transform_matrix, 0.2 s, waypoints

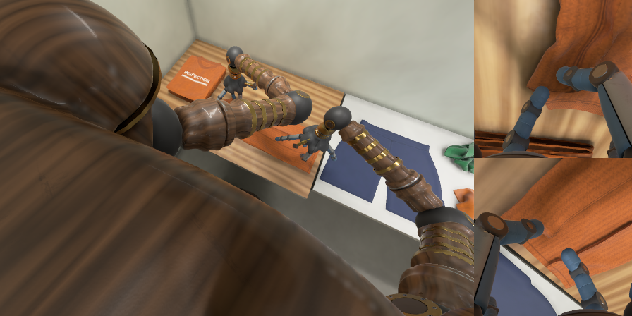R 533 -49 908, -1 0 -100, 96 27 0, 40, tips 0 -30 179, 145 0 158, 0 30 179, -146 0 157. L 613 457 845, -1 0 -100, -41 -91 0, 20, tips 0 20 179, 146 0 158, 0 -20 179, -146 0 157. Base. Head 38 70. Camera 81 32 1657, 26 21 -94, 61 -79 0
right matrix: -0.271 0.962 -0.006 0.533 0.962 0.271 0.004 -0.049 0.006 -0.004 -1.000 0.908; gripper: 0.040; thumb: 0.000 -0.030 0.179; index: 0.145 0.000 0.158; middle: 0.000 0.030 0.179; ring: -0.146 0.000 0.157
left matrix: 0.910 -0.415 -0.007 0.613 -0.415 -0.910 0.000 0.457 -0.006 0.003 -1.000 0.845; gripper: 0.020; thumb: 0.000 0.020 0.179; index: 0.146 0.000 0.158; middle: 0.000 -0.020 0.179; ring: -0.146 0.000 0.157
base: 0.000 0.000 0.000
head: 0.655 1.227

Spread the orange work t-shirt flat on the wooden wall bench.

right matrix: -0.271 0.962 -0.006 0.533 0.962 0.271 0.004 -0.049 0.005 -0.005 -1.000 0.908; thumb: 0.000 -0.029 0.179; index: 0.146 0.000 0.158; middle: 0.000 0.029 0.179
left matrix: 0.910 -0.415 -0.006 0.614 -0.415 -0.910 0.000 0.455 -0.006 0.003 -1.000 0.836
